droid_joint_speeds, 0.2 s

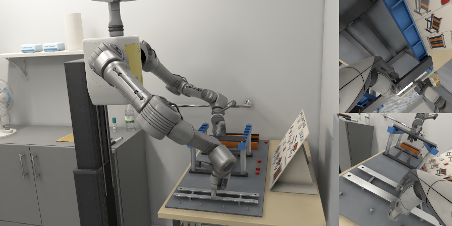R joints 48 52 -86 101 96 -32 -40, 463 -162 37, -21 2 -98, 10 99 0, 18, tips 16 26 122, 17 75 124, 7 47 81, -11 44 71. L joints 18 55 -43 120 84 -56 124, 467 129 188, -11 -98 -14, -10 -13 99, 3, tips 17 -40 134, 25 -60 136, 7 -59 135, -11 -57 132. Torso joints 905. Base. Camera 578 -1435 687, -21 95 -23, 98 20 -6

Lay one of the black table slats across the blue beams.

[0.00, 0.00, 0.00, -0.01, 0.01, 0.00, -0.01, 0.82, 0.000, 0.000, 0.000, 0.000, 0.000, 0.000, 0.000, 0.000, 0.000, 0.000, 0.000, 0.000, -0.01, -0.04, -0.01, -0.08, 0.06, 0.02, -0.11, 1.00, 0.000, 0.000, 0.000, 0.000, 0.000, 0.000, 0.000, 0.000, 0.000, 0.000, 0.000, 0.000, 0.000, 0.000, 0.000, 0.00]
